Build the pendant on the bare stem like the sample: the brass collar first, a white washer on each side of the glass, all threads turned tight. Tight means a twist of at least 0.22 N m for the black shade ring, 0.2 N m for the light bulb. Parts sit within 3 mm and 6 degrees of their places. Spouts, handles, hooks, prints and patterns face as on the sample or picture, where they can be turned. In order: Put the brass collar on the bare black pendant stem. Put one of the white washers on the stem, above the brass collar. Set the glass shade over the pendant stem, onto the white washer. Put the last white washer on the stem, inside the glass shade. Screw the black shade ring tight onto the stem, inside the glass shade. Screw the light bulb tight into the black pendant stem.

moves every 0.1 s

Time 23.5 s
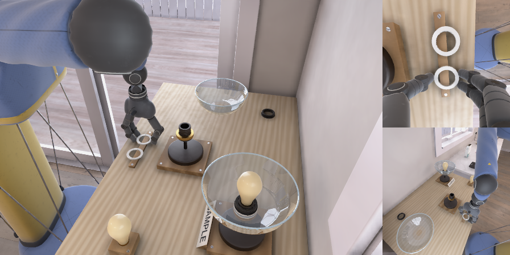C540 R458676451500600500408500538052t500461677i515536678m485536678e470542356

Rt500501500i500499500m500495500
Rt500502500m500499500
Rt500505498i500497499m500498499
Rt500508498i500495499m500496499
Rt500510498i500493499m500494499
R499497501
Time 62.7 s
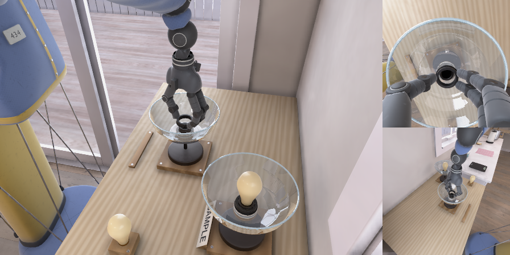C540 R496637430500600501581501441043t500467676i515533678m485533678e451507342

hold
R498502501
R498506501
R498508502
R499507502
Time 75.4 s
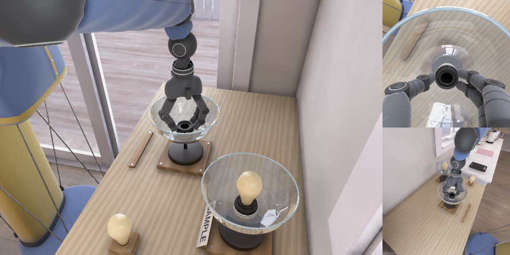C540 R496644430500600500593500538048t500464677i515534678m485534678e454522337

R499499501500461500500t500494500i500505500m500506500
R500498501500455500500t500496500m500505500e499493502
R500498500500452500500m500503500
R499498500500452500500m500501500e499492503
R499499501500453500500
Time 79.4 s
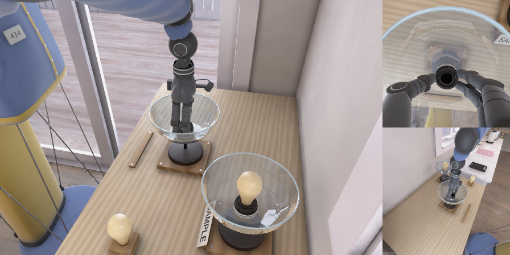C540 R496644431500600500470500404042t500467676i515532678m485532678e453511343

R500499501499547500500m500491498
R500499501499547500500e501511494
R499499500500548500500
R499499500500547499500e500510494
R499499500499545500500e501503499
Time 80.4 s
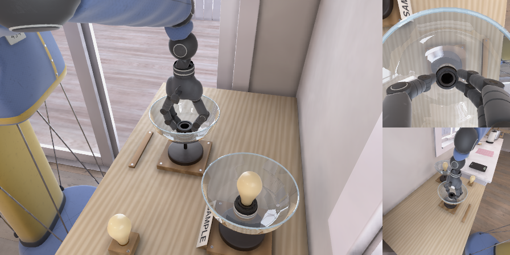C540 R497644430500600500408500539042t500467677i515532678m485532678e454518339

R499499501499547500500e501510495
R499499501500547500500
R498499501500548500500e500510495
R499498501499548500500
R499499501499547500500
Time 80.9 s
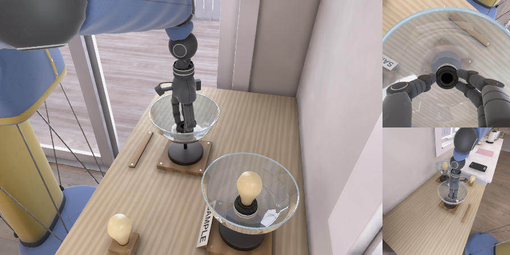C540 R496644430500600500483500598042t500467677i515532678m485532678e454523338

R499499502500548500500e500510495
R499498502500547500500
R499499502500547500500e500509496
R499499502500547500500
R499498502499547500500
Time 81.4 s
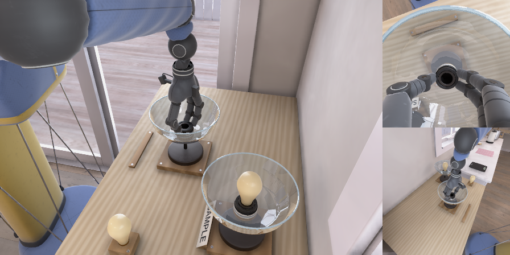C540 R496644430500600500566500575042t500467677i515532678m485532678e454528336

R499499502499548500500e501508497
R499499502500545500500e499502498
R499498502500536500500e498489502
R499498502500526500500e497481504
R499499501500513500500
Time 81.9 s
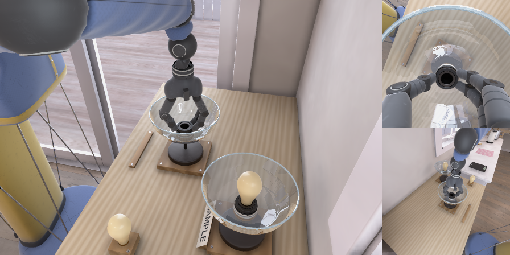C540 R496644430500600500598500517042t500467677i515532678m485532678e454525337

hold
R499498501500500500500
hold
Rt500508498i500494499m500494499
R499499501500499500500t500502500i500499500m500499500
R499499501500497500500t500499500i500501500m500501500
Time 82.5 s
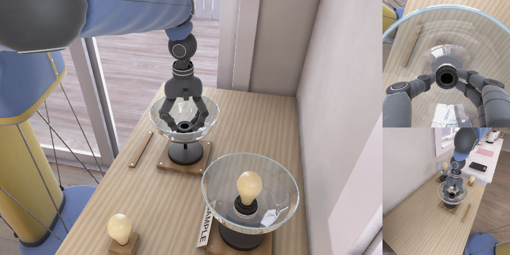C540 R496644430500600500598500518043t500466677i515533678m485532678e454524337

R499499501500495500500t500498500i500502500m500502500
R499499501500490500500t500497500i500503500m500504500e500497502
R499499501500479500500t500494500i500505500m500506500
R499499501500469500500i500505500
R499499500500460500500e499495501
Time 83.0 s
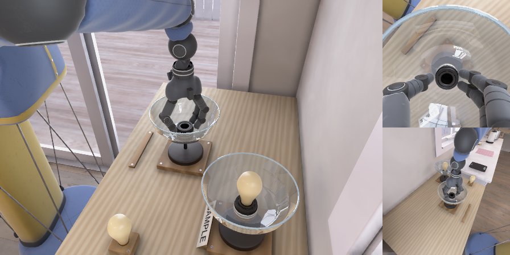C540 R496645430500600500585500553055t500460677i515538678m485538678e454522338

R500498500500454500500
R500498501500452500500e499492503
R499499501501453500500
R499498501501453500500e498492502
R500498501500453500500
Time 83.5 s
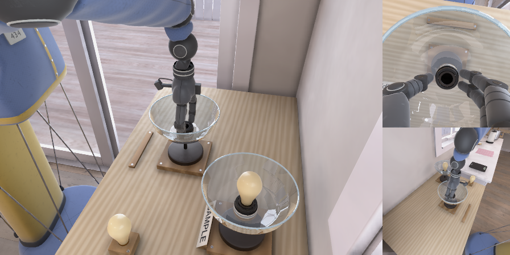C540 R496644430500600500510500599057t500459677i515539678m485539678e453517340

R500498502500452500500e500492505
R499499501500452500500
R500499501500453499500e499492503
R500498501501453500500
R499498501500452500500e499492504
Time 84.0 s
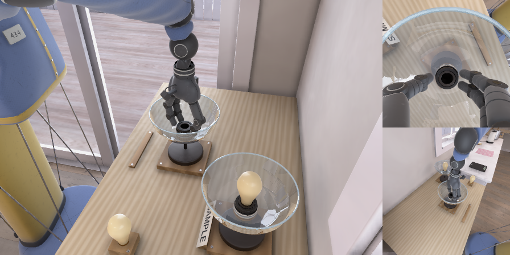C540 R497644430499600500428500569057t500459677i515539678m485539678e453512342

R499499502500452500500
R499499502500453500500e499491505
R499499502501452500500
R499498502501452500500e498491505
R499498501500452500500
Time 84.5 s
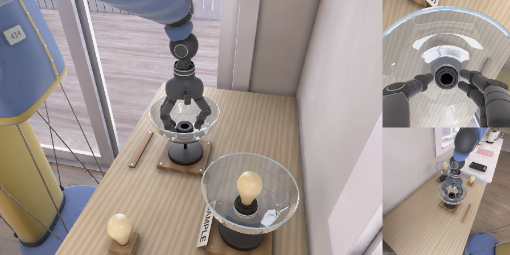C540 R497644430500600500401500485057t500459677i515539678m485539678e453506346

R499498502500452499500e499490506
R499499501500452500500
R499499502501452500500e499491506
R499499501501453500500
R498498502501453500500
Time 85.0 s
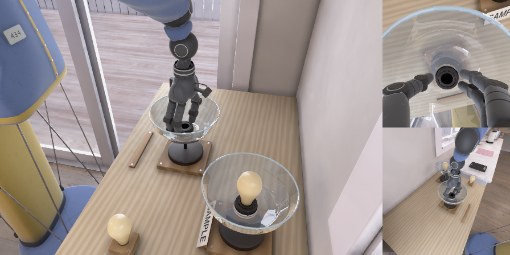C540 R497644430500600500451500413057t500459677i515539678m485539678e452500350

R498499501500453500500e499491507
R498498501500452500500
R498498501500452500500e498490507
R498499501501453500500
R499499501501460500500e501510491
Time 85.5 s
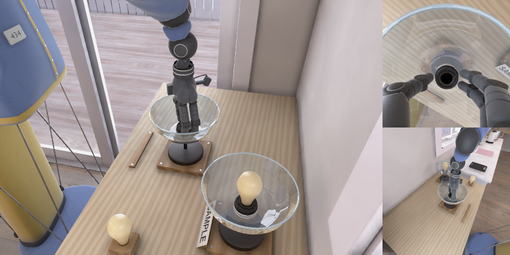C540 R496644430500600500537500407057t500459677i515539678m485539678e451494354

R499499501500468500500t500505500i500496500m500496500e505528480
R499499500500479500500t500506500i500495500m500495500e504527481
R499499501500488500500i500495500m500495500e503517489
R499498502500494500500t500506500i500495500m500495500e502512492
R499498502500497500500t500501499i500495500m500495500e502512493
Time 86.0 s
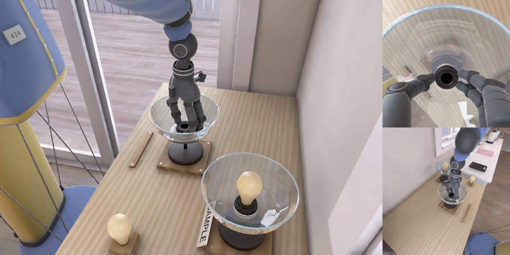C540 R496644430500600500562501422046t500465677i515534678m485533678e452504347

R499499502500501499500i500495500m500495500e501509495
R499499501499507500500t500504499i500498500m500498500e501506496
R499499501500516500500t500509498i500496499m500495499
R499499501500526500500t500514497i500493498m500492498
R499499501500536500500t500514497i500492498m500491498e501508496
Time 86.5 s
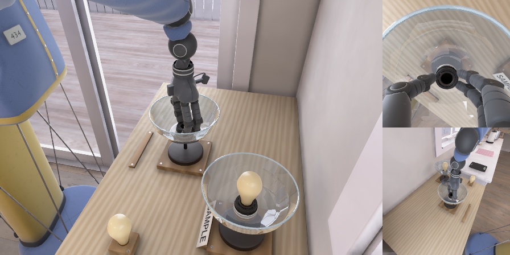C540 R496644431500600500537500407043t500467677i515532678m485532678e453508345

R499499501499544500500i500491498
R500499501499547500500m500490498
R500499501500548500500
R499499501500548500500e501511494
R499499501499547500500
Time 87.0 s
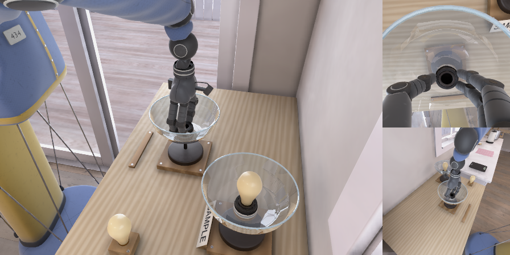C540 R497644431500600500450500413042t500467677i515532678m485532678e453513342

R499499501499547500500
R499499501499547500500e501511494
R499499500500546500500
R499499501499544500500e500501499
R499499501499544500500
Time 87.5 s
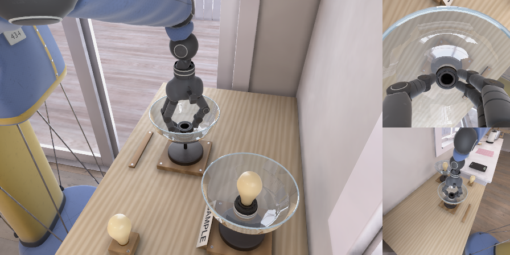C540 R497644430500600500401500483042t500467677i515532678m485532679e454517340

R499499501499545500500e501506497
R499499501500546500500
R499499501500547500500e501511496
R499499501499547500500
R498499501499548500500e501510496
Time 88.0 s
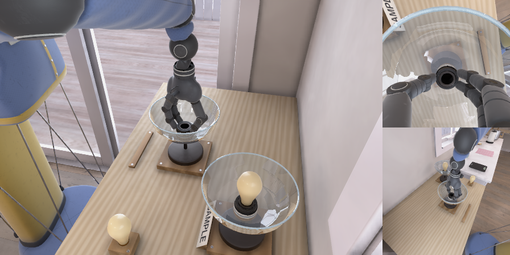C540 R497645430500600500419500558042t500467677i515532678m485532679e454521339

R499499501500547500500
R499499501500548500500e500510495
R499499501499548500500
R499499502499547500500
R499499502500547500500e500510496
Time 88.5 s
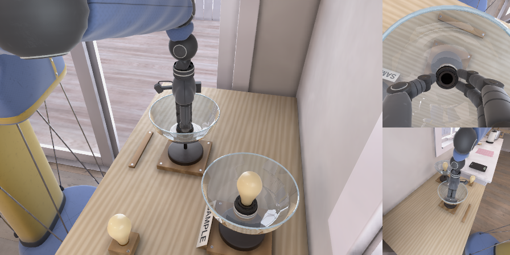C540 R496645430500600500504500600042t500467677i515532678m485532678e455526337

R499499502500547500500
R499499502499547500500e501510497
R499499502499547500500
R499499502500547500500e500508498
R499499502500547500500
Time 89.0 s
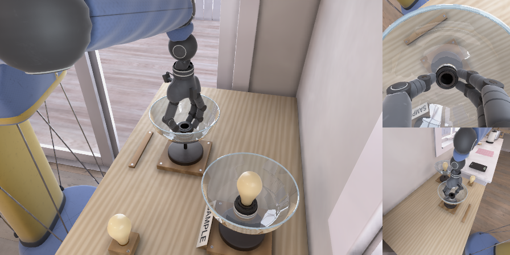C540 R496645430500600500581500559042t500467677i515532678m485532678e455530335

R499499502499543500500e500501499
R499499502499535500500e499486504
R499499502500524500500e498481506
R499499501500511500500
hold
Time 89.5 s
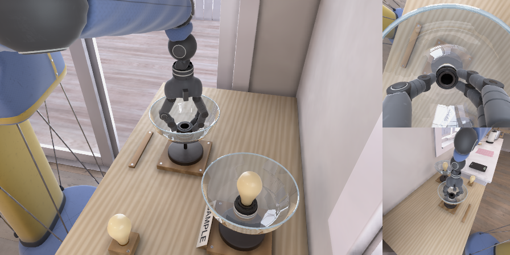C540 R496645430500600500599500516042t500467677i515532678m485532678e455524337

hold
R500499501500498500500t500510497i500493498m500492497
R499499501500497500500t500504499i500497499m500497499
R499499501500495500500t500499500i500501500m500501500
R499499501500491500500t500498500i500502500m500502500
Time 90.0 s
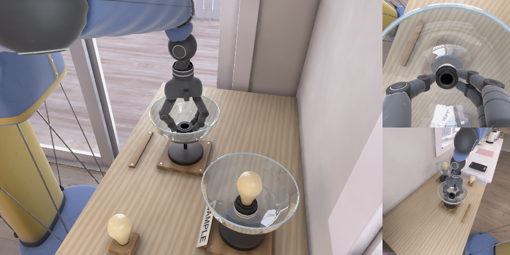C540 R496645430500600500598500522045t500465677i515533678m485533678e454525337

R499499501500482500500t500497500i500503500m500503500e499496500
R499499501500471500500t500496500i500504500m500505500
R499498501500461500500t500495500i500505500m500506500
R500498500500455500500e499494502
R500499500500454500500
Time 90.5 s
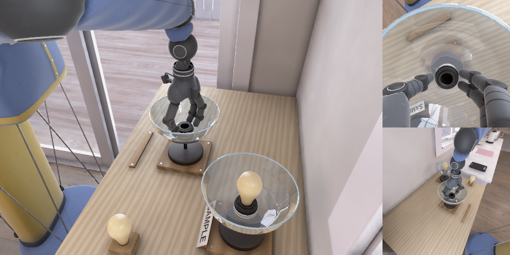C540 R496645430500600500563500577056t500460677i515538678m485539678e454521338

R500499501500452500500m500501500e499492502
R499499501500452500500
R499498501500452500500e499492503
R499499501501453500500
R500498502501452500500e498491503
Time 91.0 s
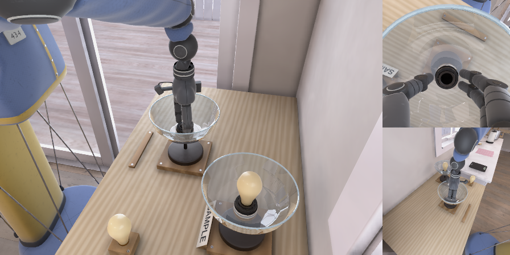C540 R496645430500600500478500598057t500459677i515539678m485539678e454517340

R500499501500452500500
R500498502500452500500e500491505
R499498501500452500500
R499499501500452500500e499492503
R499499502501452500500
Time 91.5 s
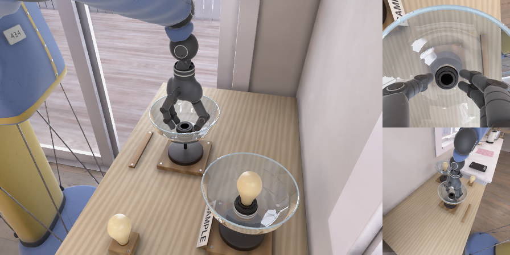C540 R497645430499600500409500542057t500459677i515539678m485539678e453511344

R499498502501453500500e498491504
R499498502500452499500
R499499501500452499500e499491506
R499499502501453500500
R499498501500453500500e499492505
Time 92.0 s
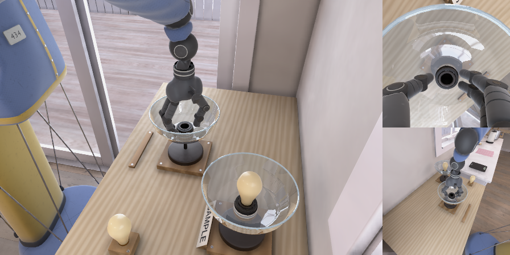C540 R497645430500600500411500454057t500459677i515539678m485539678e453505347

R499499501500453500500
R499499502500453500500e499490507
R498499501500453500500
R498498502501452500500e498490506
R498498501501452500500
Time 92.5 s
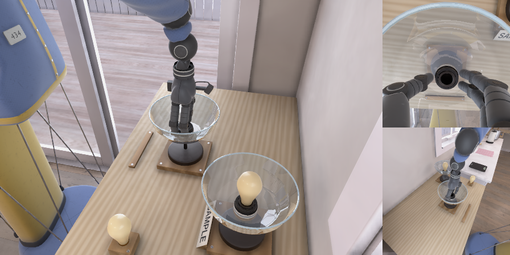C540 R496645431500600500483500402057t500459677i515539678m485539678e452499351

R499498501500452500500
R498499501500454500500
R498499501501459500500e501507495
R498499501500466500500t500503500i500497500m500497500e503523482
R499499500500478500500t500506500i500495500m500495500e504527481
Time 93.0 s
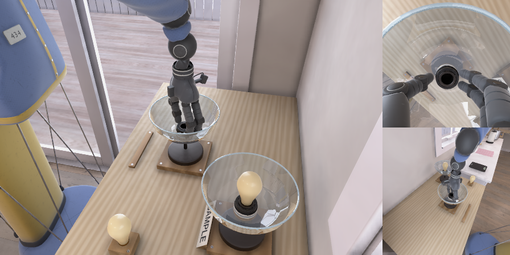C540 R496645431500600500555500416055t500461677i515538678m485538678e452500350

R499499500500486500500i500495500m500495500e503519488
R499498502500492500500t500506500i500495500m500495500e502513492
Rt500501500i500495500m500495500e502512493
R499499502500501500500i500499500m500495500
R499499501500505500500t500503499i500498499m500498499
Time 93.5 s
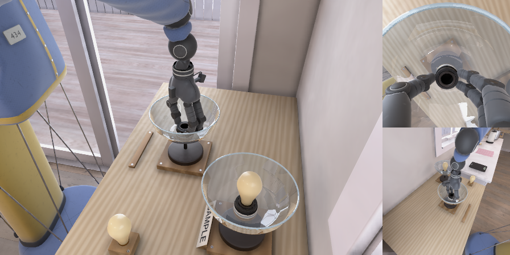C540 R496645430500600500562500421046t500464677i515534678m485533678e453506346

R499499501500514500500t500510497i500494498m500495498
R499499501500524500500t500516495i500489497m500490497
R500499501499534500500t500517495i500487497m500488497
R500499501499543500500
R500498501500547500500e501511494
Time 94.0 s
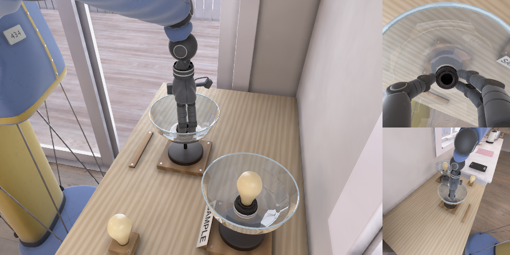C540 R496645431500600500507500400043t500467676i515533678m485532678e454511344

R500498501500548500500
R500498501499548500500
R500498501499548500500e501511494
R500498501499547499500
R499498501499547499500e501510495
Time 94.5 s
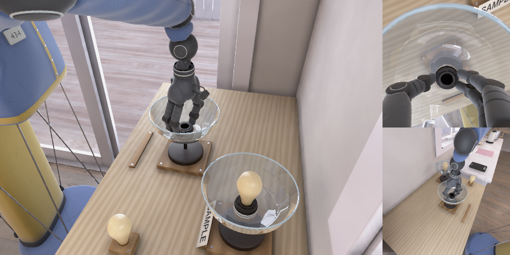C540 R497645431500600500426500433042t500467676i515533678m485532678e454516341

R499498500500547500500e500506497
R499498500500546500500e499501498
R499498500499544500500
R499498500499546500500e501508496
R499498500500548500500
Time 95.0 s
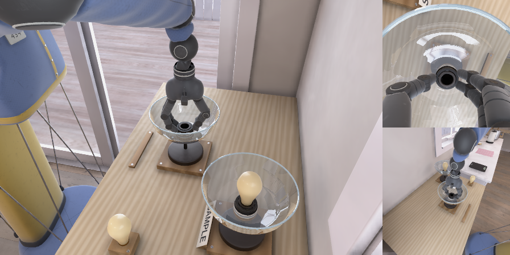C540 R497645430500600500401500516042t500467676i515533678m485532678e454518340

R499498501500547500500e500510495
R499498501499547500500
R498498501499548500500
R498498501500548500500e500510495
R498498501500548500500
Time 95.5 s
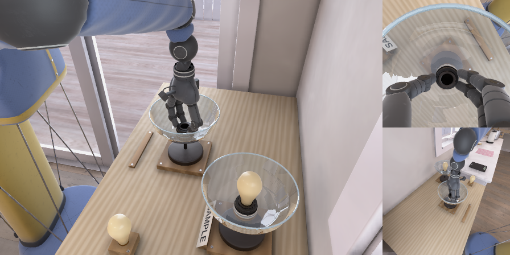C540 R497645430500600500451500587042t500467676i515533678m485532678e454523338

R498498501499547500500e500509495
R498498501499548500500
R499498502500548500500e500509497
R499498502500548500500
R498498502499548500500
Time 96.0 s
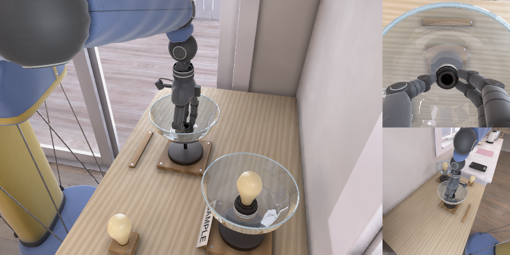C540 R496646430500600500539500592042t500467676i515533678m485532678e455528336

R499498502499548500500e501508497
R499498502500548500500
R499498502500546500500e499499499
R499498502499540500500e499481507
R499498502499531500500e499482507
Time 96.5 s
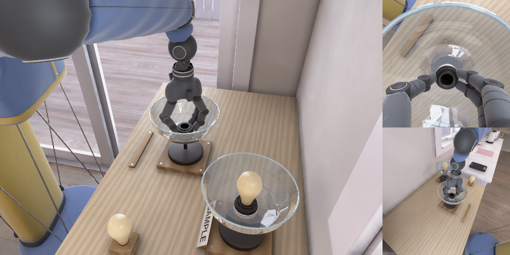C540 R496646430500600500591500540042t500467676i515531678m485532678e455526337

R499498502500524500500
R500498501500516500500
R500499500500507500500
Ri500492498m500488497
hold
hold
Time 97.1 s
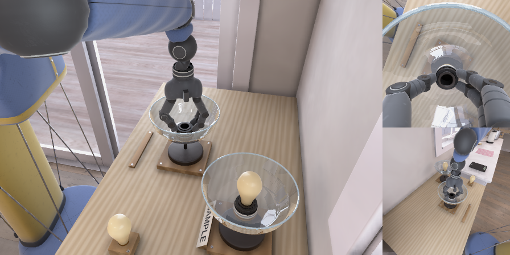C540 R496646430500600500598500518042t500467676i515531677m485532678e455526337

Rt500509498i500495499m500493499
Rt500501500i500499500m500499500
Rt500499500i500501500m500501500
Rt500498500i500503500m500503500
Rt500497500i500504500m500504500
Rt500496500i500506500m500505500
Rt500496500i500505500
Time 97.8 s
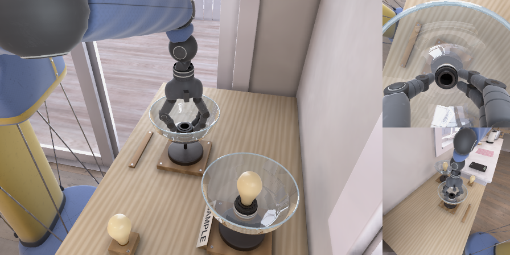C540 R496646430500600500599500517051t500462677i515536678m485537678e455526337

hold
hold
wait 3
R499492501t500494500i500506500m500507500
R498485501t500496500i500505500m500505500e496489500
R498474500t500493500i500508500m500508500e491470502
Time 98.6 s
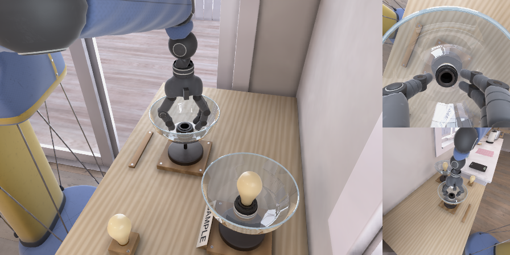C540 R496643430500600500599500517062t500457677i515542678m485542678e454523337

R497464496500498500500e485463499
R494458486500494500500e477470487
R490458475500490500500e471479477
R487464467500486500500e467483471
R485473463500483500500
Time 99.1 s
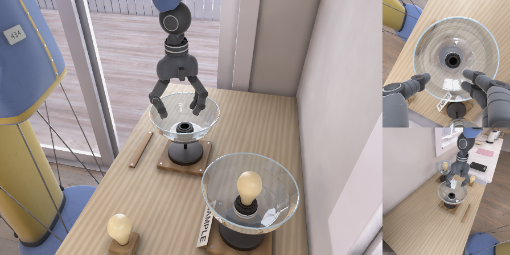C540 R492622420501600501595499531071t500453677i515547678m485547678e440507329

R483484460499482501500
R482491458499481501500e466500468
R480498457499481501500e462492471
R478503455499482500500e460495471
R478507455500482500500e461508468
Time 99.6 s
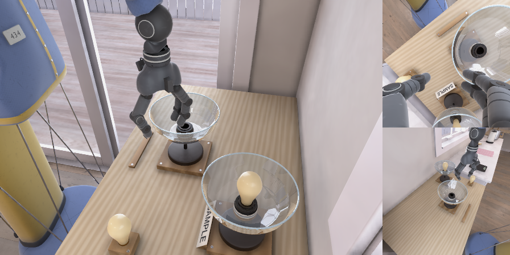C540 R481619396500600500578499562071t500453677i515547678m485547678e419504312

R478510454500482501500e462518466
R478512453499482500500e461522466
R479513455499482500500e462524468
R478514456499481500500e462525472
R479515457499481500500e461527473
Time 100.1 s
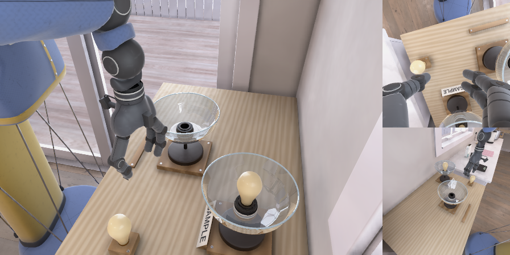C540 R470626373500600501555499584071t500453677i515547678m485547678e396515295

R479515458499482500500e461529475
R481515460499482500500e462528478
R483515466499483500500e468531482
R487515473499486500500e474530485
R492513483499492500500e484520491
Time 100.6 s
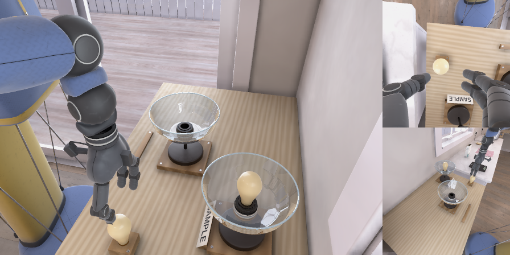C540 R459636350500600501522499598071t500453677i515547678m485547678e377531284

R495510492499496500500e493513496
R498504499
R499500501
hold
hold
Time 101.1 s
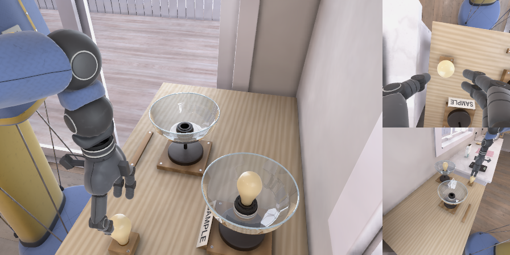C540 R458639347500600500518500598071t500453677i515547678m485547678e375534283

hold
R498503501
R497510500
R497517500
R497521500
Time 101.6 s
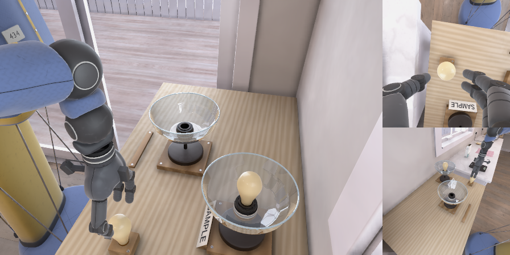C540 R457644347500600500518500598071t500453677i515547678m485547678e375536282

R497524501e501507499
R498524501t500504500i500496500m500496500
R499518501t500505500i500495500m500495500
R499512501t500505500
R499505501t500505500i500495500m500495500
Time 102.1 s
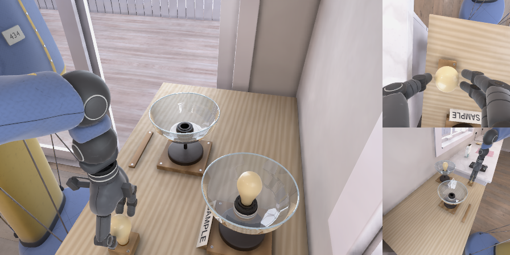C540 R457655347499600500518500598063t500457677i515543678m485543678e377538282

Rt500505500i500495500m500495500
Rt500505500m500495500
Rt500505500i500495500m500495500
Rt500505500i500495500m500495500
Rt500505500m500495500
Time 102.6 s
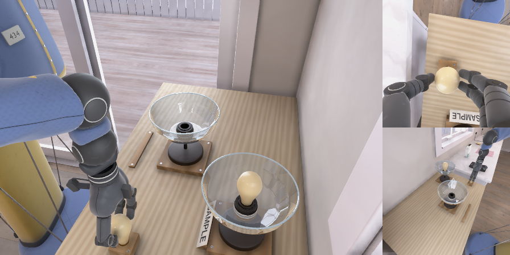C540 R457656347500600500518500598051t500463677i515536678m485537678e377539282

Rt500501500i500501500m500500501
Rt500505499i500497500m500497500
Rt500509498i500494499m500493499
Rt500513496i500490498m500490497
Rt500512497
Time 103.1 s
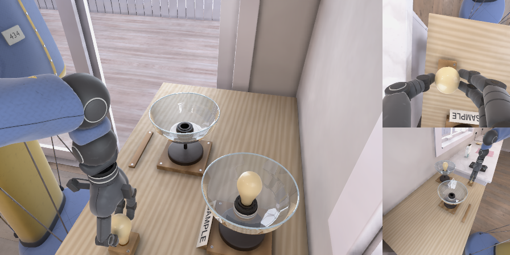C540 R457656347500600500518500598048t500465676i515536678m485536678e377539282

Rt500513497i500490498m500490498
Rt500512497
R499493501
R499486501
R500477502
